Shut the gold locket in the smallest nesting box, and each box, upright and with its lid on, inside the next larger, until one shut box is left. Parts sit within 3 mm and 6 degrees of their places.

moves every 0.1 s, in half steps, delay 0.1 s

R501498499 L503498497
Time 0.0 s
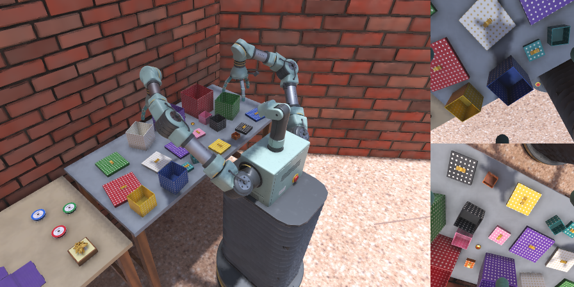C540 R531690585500600500430500429142t500418647i571541647m429541647e595661588 L429699531500600500570500571142t500582647i571459647m429459647e456660469

B502499497
B506496488
R501498499 B511491475
B517486463
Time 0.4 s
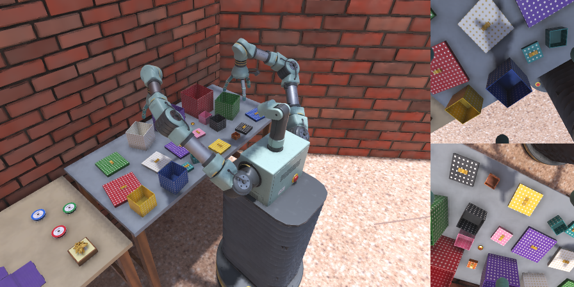C540 R533690587500600500428500430142t500418647i571541647m429541647e596661589 L430698535500600500572500570142t500582647i571459647m429459647e456660471

B522482452
B527478443
B530475435
B532473429
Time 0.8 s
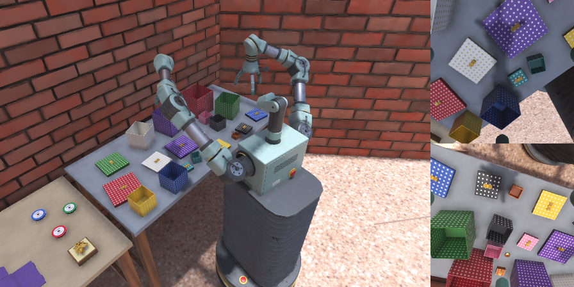C540 R551691604500600500418500442142t500418647i571541647m429541647e612661595 L441699569500600500582500558142t500582647i571459647m429459647e457661499

L504496496 B533471424
B535470422
B535470423
B534471425
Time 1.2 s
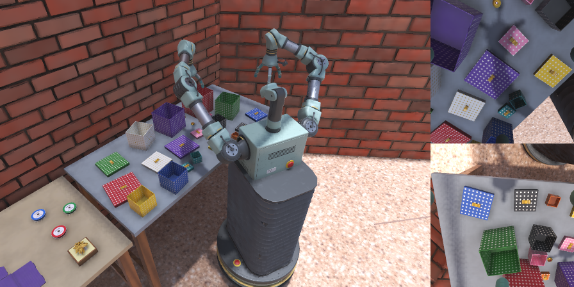C540 R581690624500600500407500462142t500418647i571541647m429541647e638661601 L466699614500600500593500538142t500582647i571459647m429459647e465660541

B531473429
B529475435
B526479444
B521483453
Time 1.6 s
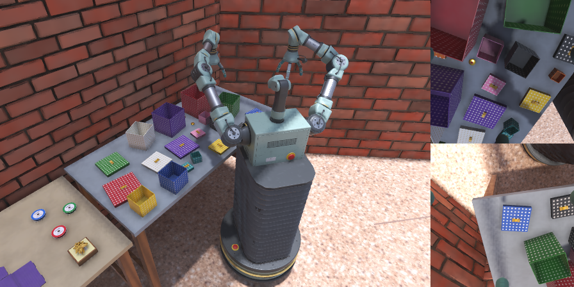C540 R613691635500600500402500482142t500418647i571541647m429541647e664661601 L498699650500600500598500518142t500582647i571459647m429459647e482660579

B516487464
B511491476
B506496488
hold
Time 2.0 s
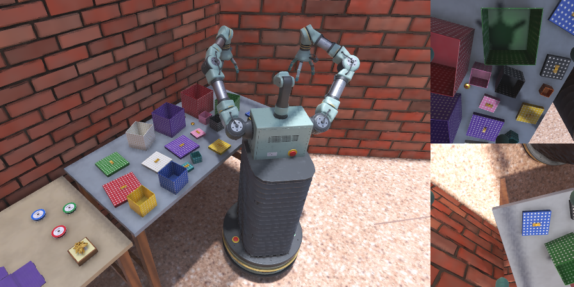C540 R628691638500600500400500492142t500418647i571541647m429541647e678661599 L515699664500600500600500508142t500582647i571459647m429459647e494660598

hold
hold
hold
hold
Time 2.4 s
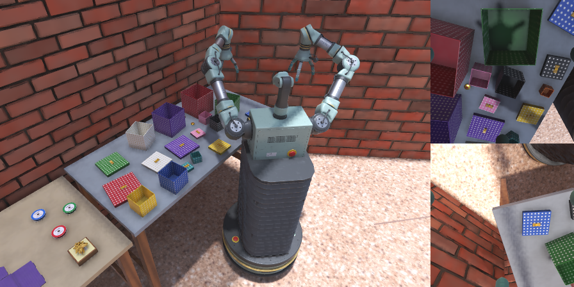C540 R627690638500600500400500492142t500418647i571541647m429541647e678661599 L515699663500600500600500508142t500582647i571459647m429459647e495660599

hold
hold
hold
L498498496
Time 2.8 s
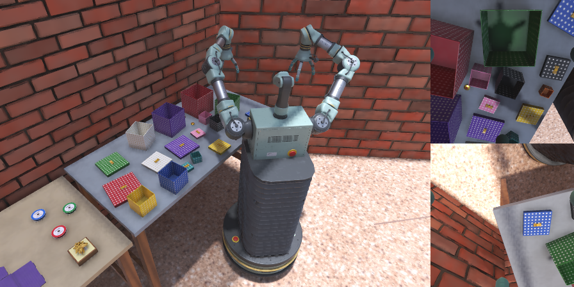C540 R628691638500600500400500492142t500418647i571541647m429541647e678661599 L515699664500600500600500508142t500582647i571459647m429459647e495660599

Lt500492504i495502502m505503502
Lt500460510i483508507m516509507
Lt500428506i463518510m536521510
Lt500408487i452523507m546527507
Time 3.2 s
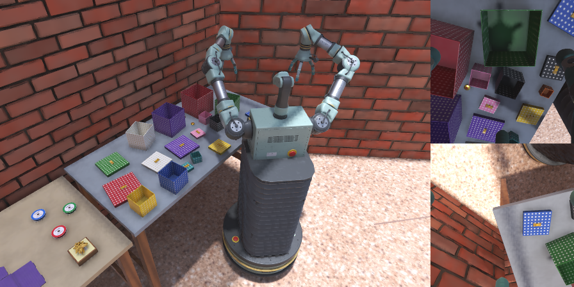C540 R628690638500600500400500492142t500418647i571541647m429541647e678661599 L515699664500600500600500508119t500558655i562463651m438464651e495660599

Lt500423473i457521502m541524502
Lt500455477i474513499m525515499
Lm511507499
Li495503499m505503500
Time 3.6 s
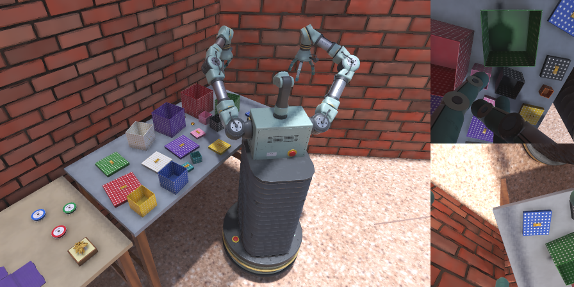C540 R628690638500600500400500492142t500418647i571541647m429541647e678661599 L515699664500600500600500508033t500470633i516485656m481490656e495660599

L498498496t500497497i497502500m503502500
R514502497 L485502489500496500500t500498498
R532508495 L465510481500490500500
R566516491 L431520468500478500500
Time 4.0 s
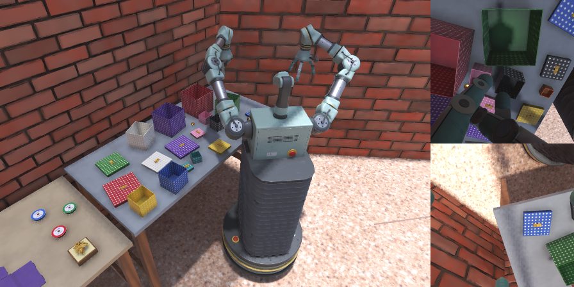C540 R629691638500600500400500492142t500418647i571541647m429541647e679661599 L514699663500600500600500509030t500466630i513487656m485492656e495660599

R596522488 L399530455500468500500
R621530485 L375538446500462500500
R632534484 L364544441500458500500
R635534484 L359544440500456500500
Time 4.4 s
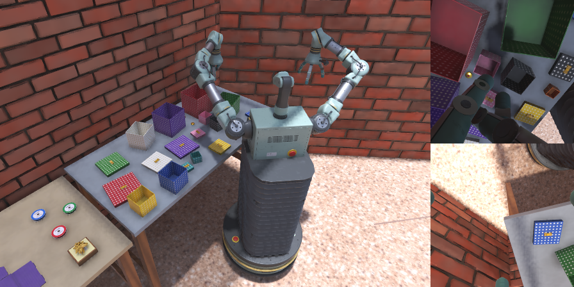C540 R646695637500600500400500492142t500418647i571541647m429541647e689665593 L497705657500600500596500527030t500466630i513488656m485492656e480663592

R630532484 L358544441500456500500
R614528486 L358544441500456500500
R593524488 L356546440500456500500
R570518492 L356546440500456500500
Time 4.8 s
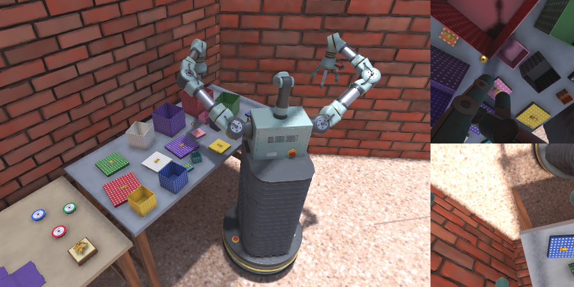C540 R667701634499600500400499492142t500418647i571541647m429541647e702671582 L473713647500600500586500552030t500466630i513488656m485492656e462669580

R549512494 L356546440500456500500
R530506495 L361544441500458500500
L367542444500458500500
L382536450500464500500
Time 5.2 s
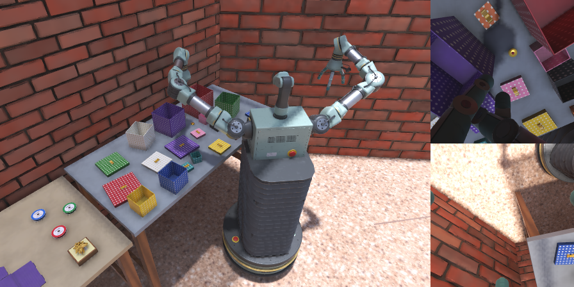C540 R675703634500600500400500492142t500418647i571541647m429541647e706674578 L448721637501600500570499572030t500466630i513488656m485492656e450676569

L401530457499468501500
L427522467500476503500e481530485
L450514475500484503500e486526492
L471508484
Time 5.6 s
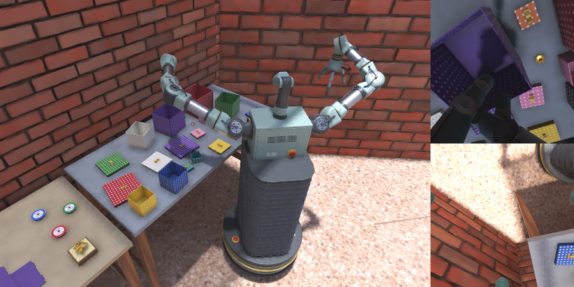C540 R676703634500600500400500492142t500418647i571541647m429541647e706674577 L432726630500600500555500583030t500466630i513488656m485492656e445682563

L486502492500496500500
hold
hold
hold
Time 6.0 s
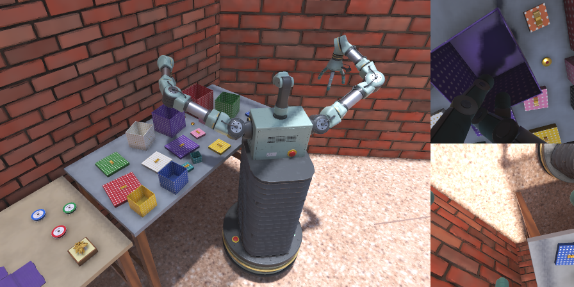C540 R676703634500600500400500492142t500418647i571541647m429541647e706674577 L429727629500600500553500585030t500466630i513488656m485492656e444684562

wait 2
R501496496 L503494497
R501494496 L504494496
hold
R503496497
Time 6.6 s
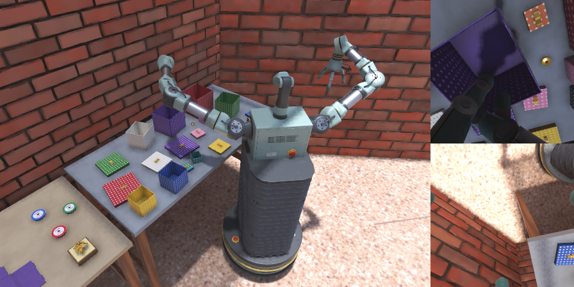C540 R676703634500600500400500492142t500418647i571541647m429541647e706674577 L429727629500600500553500585030t500466630i513488656m485492656e444684562

hold
hold
L500512497
L500530497
L498552496
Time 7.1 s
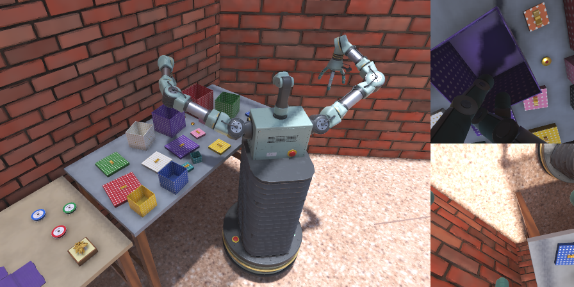C540 R676703633500600500400500492142t500418647i571541647m429541647e706674577 L429728629500600500553500585030t500466630i513488656m485492656e444684561

R500498497 L498564496
L498564496
L500554497
L501540499
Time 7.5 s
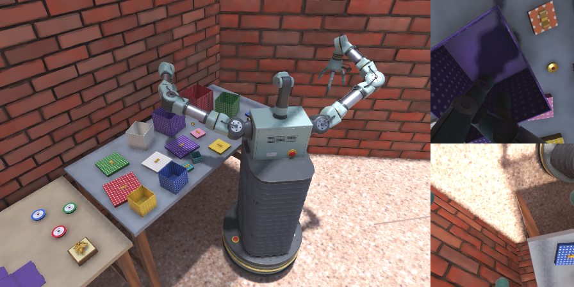C540 R676703633500600500400500492142t500418647i571541647m429541647e706674577 L429739629500600500553500585030t500466630i513488656m485492656e441690560

L503526497
L503512497
hold
hold
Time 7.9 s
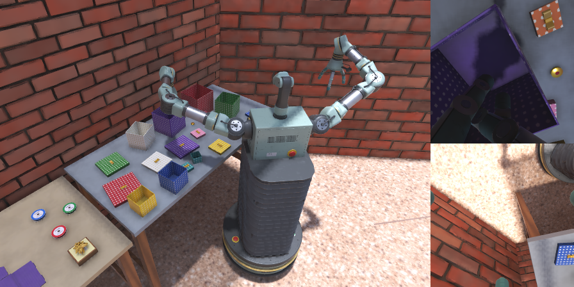C540 R676703633500600500400500492142t500418647i571541647m429541647e706674577 L429744628500600500553500585030t500466630i513488656m485492656e440693559

hold
Li507501501m495496501
hold
Li507500501m495497501
Li506498500m495497500
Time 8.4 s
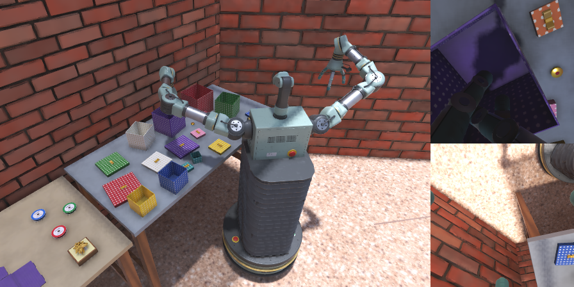C540 R676703633500600500400500492142t500418647i571541647m429541647e706674577 L429744628500600500553500585035t500466630i518489656m481489657e440693559

Li505497500m495497500
Li505497500m495497500
Li508496500m494496500
Li508495500m492496500
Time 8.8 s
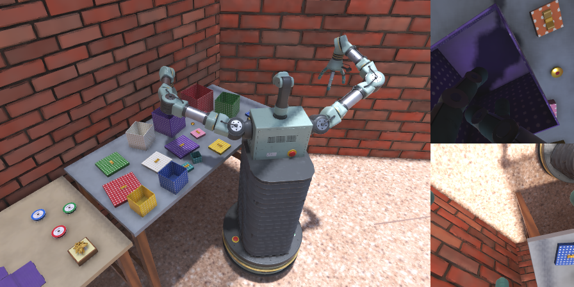C540 R676703633500600500400500492142t500418647i571541647m429541647e706674577 L429744628500600500553500585043t500466630i524486656m476486657e440693559

Li509495500m492495500
Li511494500m490494500
Li511494500m490494500
Li511494500m489494500
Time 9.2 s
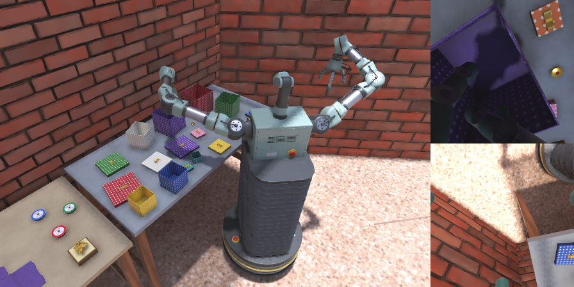C540 R676703633500600500400500492142t500418647i571541647m429541647e706674577 L429744628500600500553500585059t500466630i535480656m466480657e440693559

Li511494499m490494499
Li509495499m491495499
Li508495498m492495498
Li508495498m491495498
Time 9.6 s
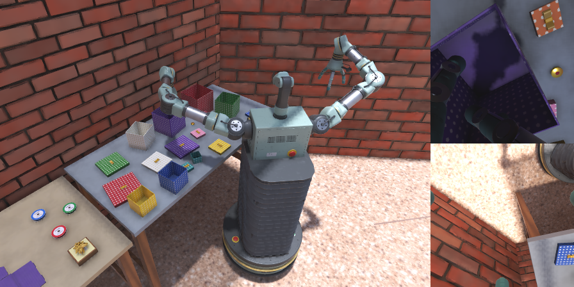C540 R676703633500600500400500492142t500418647i571541647m429541647e706674577 L429744628500600500553500585077t500466630i547473656m455474656e440693559

Li508495498m491495498
Li510494497m490494497
Li509495497m490494497
Li509495497m490495497
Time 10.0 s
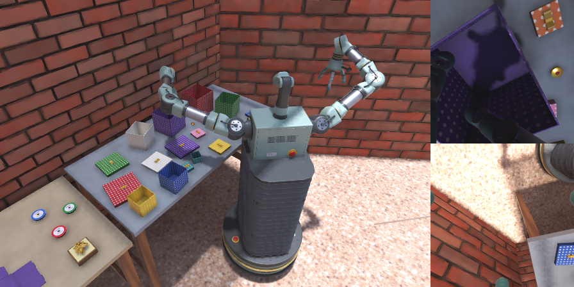C540 R676703633500600500400500492142t500418647i571541647m429541647e706674577 L429744628500600500553500585093t500466630i557467653m444468653e440693559

Li509495496m490494496
Li509495496m491495496
Li509495496m492495496
Li513494495m489495495
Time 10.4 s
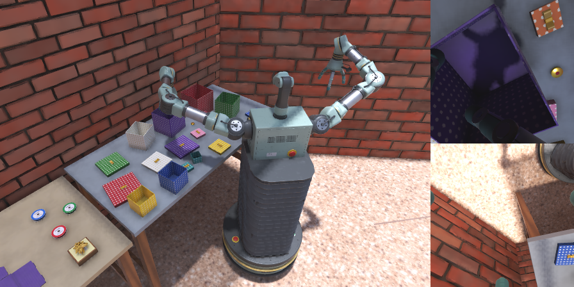C540 R676703633500600500400500492142t500418647i571541647m429541647e706674577 L429744628500600500553500585104t500466630i563462650m437462650e440693559

L501496499i514496494m486496494
Li515498494m484499494
Li517500494m483501494
Li517501494m483501494
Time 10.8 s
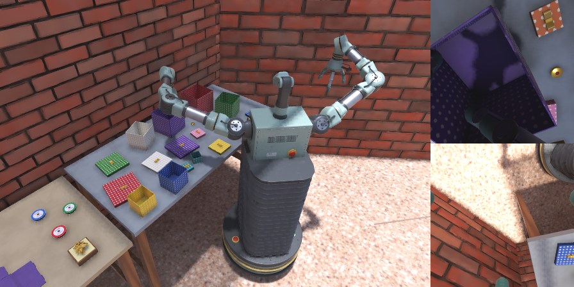C540 R676703633500600500400500492142t500418647i571541647m429541647e706674577 L429744628501600500553500585105t500466630i563461650m437461650e440693559

hold
L501490499
L501474499
L501450499
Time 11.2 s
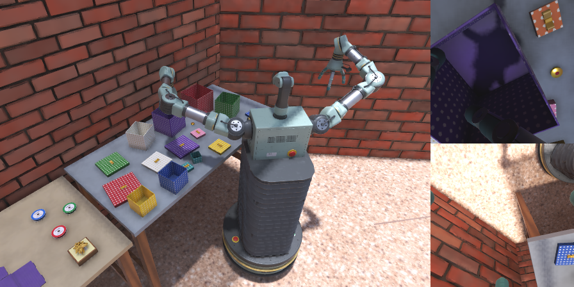C540 R676703633500600500400500492142t500418647i571541647m429541647e706674577 L429743629500600500553500585103t500466630i563464650m437464650e440693559

L503420497
L503392497
L503372497
L503364497
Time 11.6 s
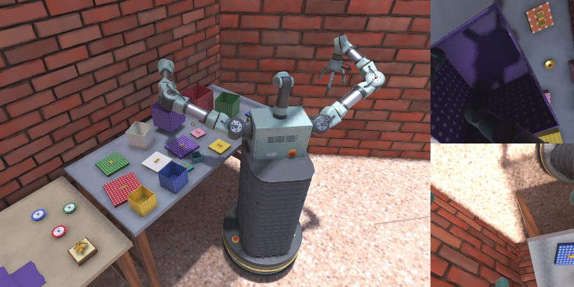C540 R676703633500600500400500492142t500418647i571541647m429541647e706674577 L429730629501600500553499585103t500466630i563464650m437464650e442688560

L503368497
L503380497
L503398497
L501418496500500503500
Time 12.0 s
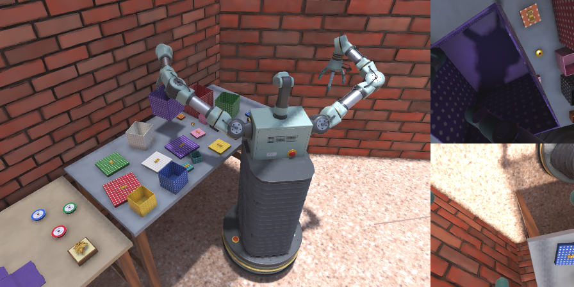C540 R676703633500600500400500492142t500418647i571541647m429541647e706674577 L429709629501600500553499585103t500466630i563464650m437464650e449674565

L501440496
L501460496
hold
L501490499
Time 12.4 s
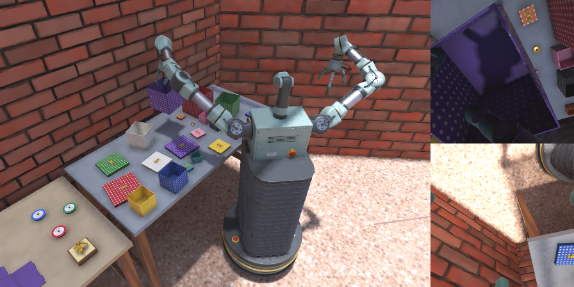C540 R676703633500600500400500492142t500418647i571541647m429541647e706674577 L429699628500600500553500585103t500466630i563464650m437464650e456667568

hold
hold
hold
hold
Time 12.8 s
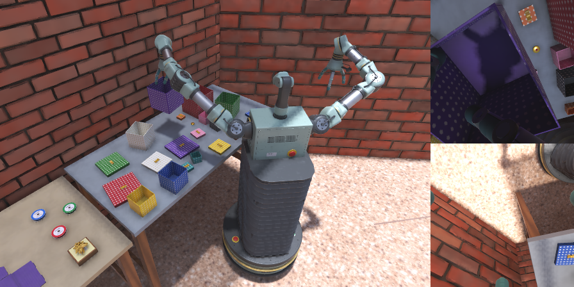C540 R676703633500600500400500492142t500418647i571541647m429541647e706674577 L429699629500600500553500585103t500466630i563464650m437464650e456666569

L501498496
hold
L500500494
hold
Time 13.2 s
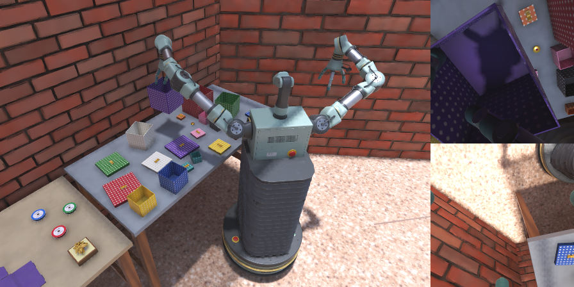C540 R676703633500600500400500492142t500418647i571541647m429541647e706674577 L429699629500600500553500585103t500466630i563464650m437464650e456666569

L501498496
hold
hold
B501499500
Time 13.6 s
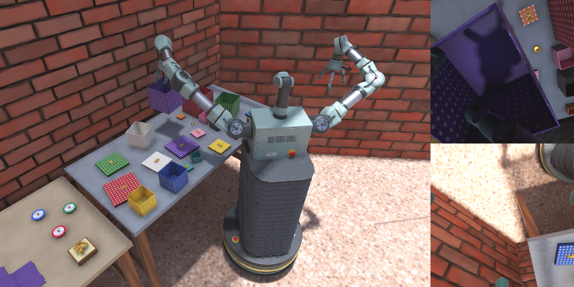C540 R676703633500600500400500492142t500418647i571541647m429541647e706674577 L429699628500600500553500585103t500466630i563464650m437464650e456667568

B506494500
B515485500
B524475501
B532466501
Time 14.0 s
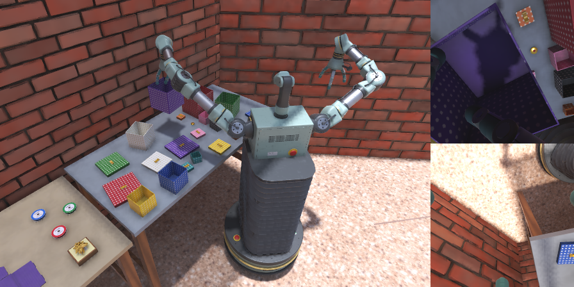C540 R678702637500600500400501492142t500418647i571541647m429541647e709674580 L431699631500600501553499585103t500466630i563464650m437464650e459667572

B538460500
B543456500
B544455501
B543455501
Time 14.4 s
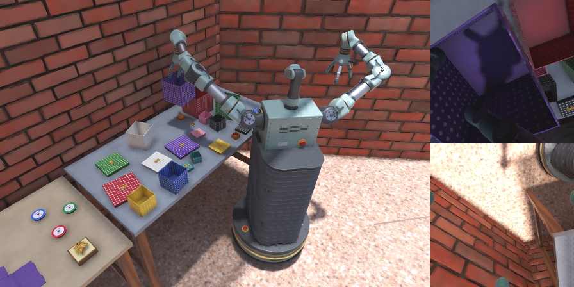C540 R696703657500600500400500492142t500418647i571541647m429541647e724674598 L449699651499600500553500585103t500466630i563464650m437464650e474666589

B541458501
B536463501
B530469501
B522477500
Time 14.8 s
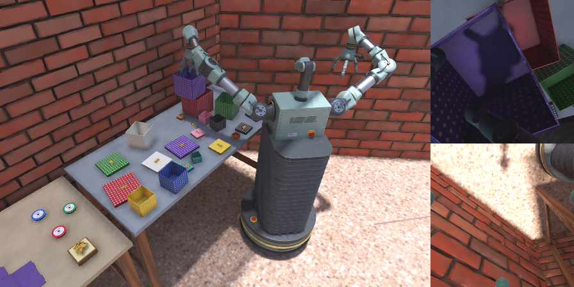C540 R712704676500600499400500491142t500418647i571541647m429541647e740674617 L465699669499600500553500585103t500466630i563464650m437464650e490666607

B513487500
hold
hold
hold
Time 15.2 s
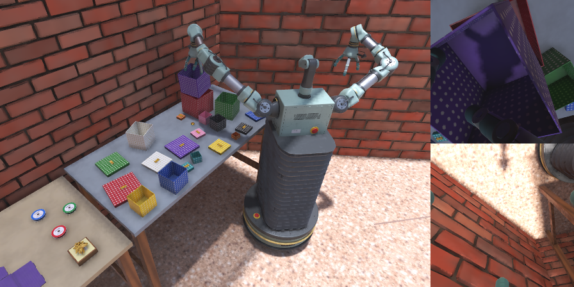C540 R716703680500600500400500491142t500418647i571541647m429541647e746674624 L469699674499600500553500585103t500466630i563464650m437464650e496666613

hold
hold
hold
hold
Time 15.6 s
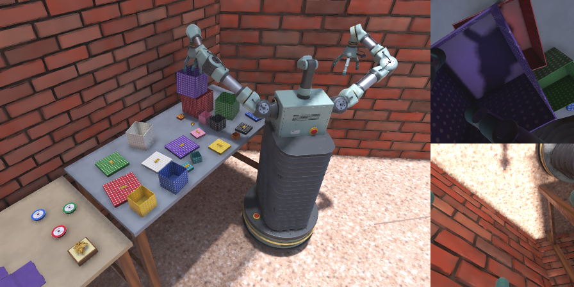C540 R715703680500600500400500491142t500418647i571541647m429541647e746674624 L468699674500600500553500585103t500466630i563464650m437464650e496667614

hold
hold
hold
hold
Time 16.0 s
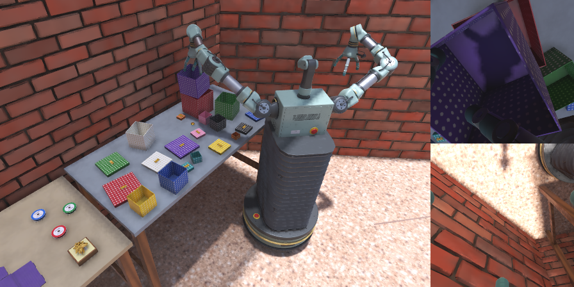C540 R715703680500600500400500491142t500418647i571541647m429541647e746674624 L468699673500600500553500585103t500466630i563464650m437464650e496666614

hold
L512496511501506499500
L519494523503514497500
L528494534503522497500
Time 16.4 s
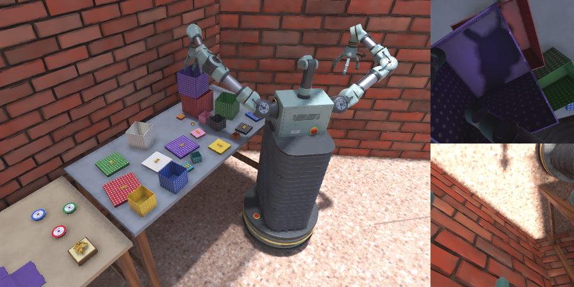C540 R715703680500600500400500491142t500418647i571541647m429541647e746674624 L469699675500600501554499584103t500466630i563464650m437464650e496667614

L530496539503524497500
L525504529504518498500
L516508518
L507508504503504500500
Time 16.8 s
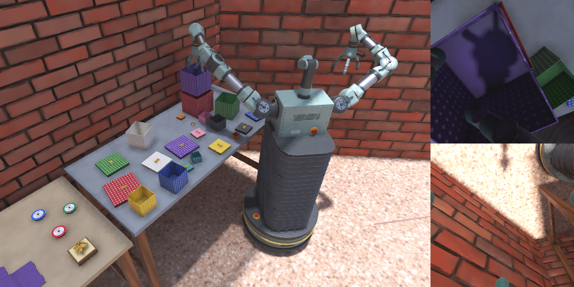C540 R715703680500600500400500491142t500418647i571541647m429541647e746674624 L473699681502600502564497577103t500466630i563464650m437464650e499666620

L503504500500502500500
L501500496
hold
hold
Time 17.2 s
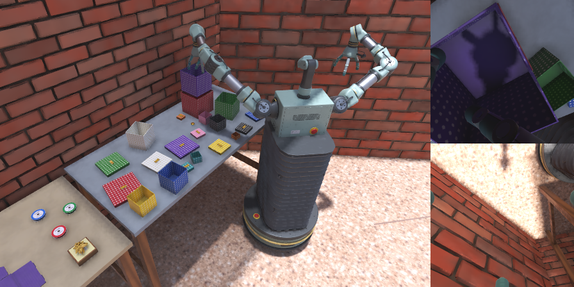C540 R715703680500600500400500491142t500418647i571541647m429541647e746674624 L474700681502600503565497576103t500466630i563464650m437464650e499667620

hold
L501498496503500497500
L500502494505500494500
L498506496505500494500
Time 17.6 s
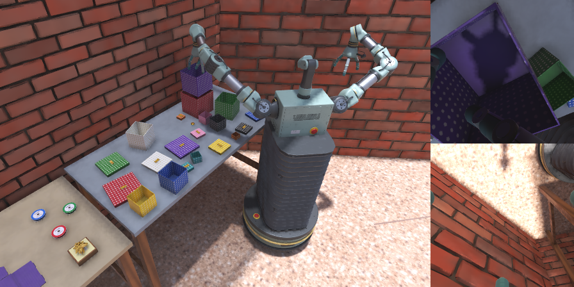C540 R715703680500600500400500491142t500418647i571541647m429541647e746674624 L474700681503600503565496576103t500466630i563464650m437464650e499667619

L500510497506500497500
L503512497
L503512497
L503510497
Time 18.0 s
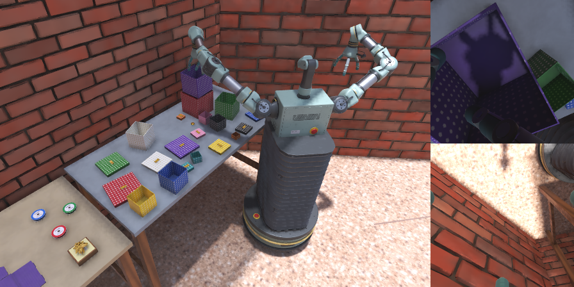C540 R715703680500600500400500491142t500418647i571541647m429541647e746674624 L474703681505600506565492576103t500466630i563464650m437464650e496669617

L501510496
L501512496
hold
hold
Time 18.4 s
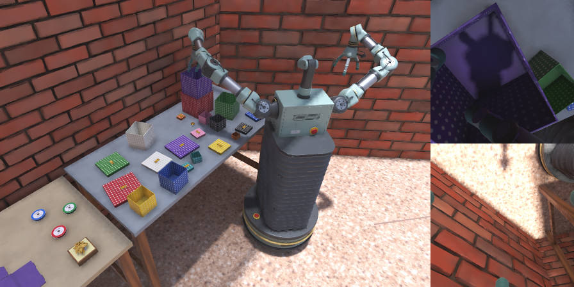C540 R715703680500600500400500491142t500418647i571541647m429541647e746674624 L474705681505600506565492576103t500466630i563464650m437464650e494671616

hold
hold
L500520497
L500544497
L500572497
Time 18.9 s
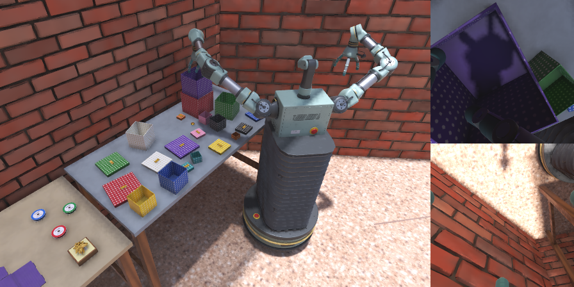C540 R715703680500600500400500491142t500418647i571541647m429541647e746674624 L474707681505600506565492576103t500466630i563464650m437464650e493672615

L500586497
L501592496500502500500
L501594496
L503592497
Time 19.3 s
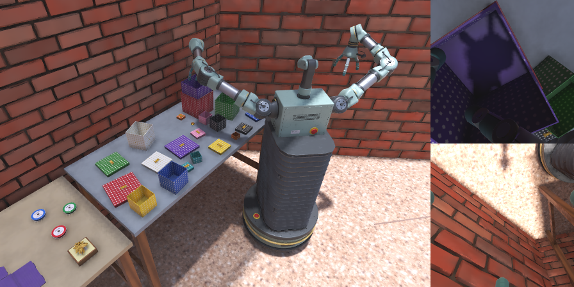C540 R715703680500600500400500491142t500418647i571541647m429541647e746674624 L473722681505600506565492575103t500466630i563464650m437464650e487680612

L503590497
L503576497
L500562497
L501540499
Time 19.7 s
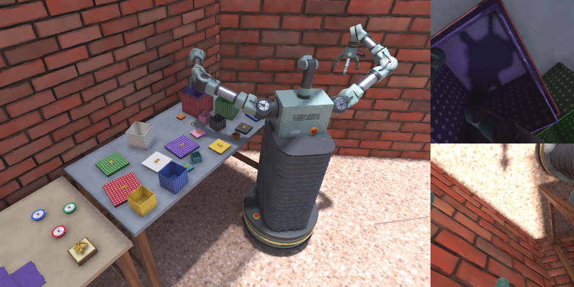C540 R715703680500600500400500491142t500418647i571541647m429541647e746674624 L474737681505600506565492575103t500466630i563464650m437464650e483689609

L501526496
L503512497
hold
hold
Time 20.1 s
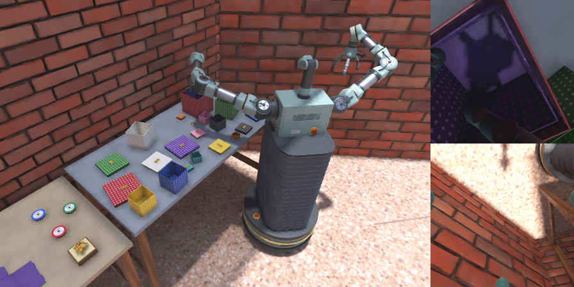C540 R715703680500600500400500491142t500418647i571541647m429541647e746674624 L474742681505600506565492575103t500466630i563464650m437464650e482693608

hold
Li467515507m530518507
L501492499500500500500i435532500m565538500
L501476499i439528500m562534499
L501454499i475511499m526514499
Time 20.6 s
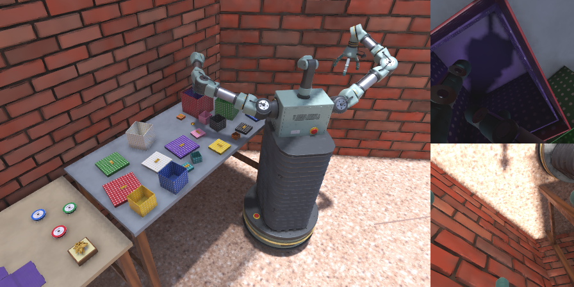C540 R715703680500600500400500491142t500418647i571541647m429541647e746674624 L474742681505600506565492575048t500466630i525482657m473486658e482693608

L503420497i497501499m500499500
L507392496i505498501m493496502
L531380490499496501500m494497501
L563390485499490501500m495498501
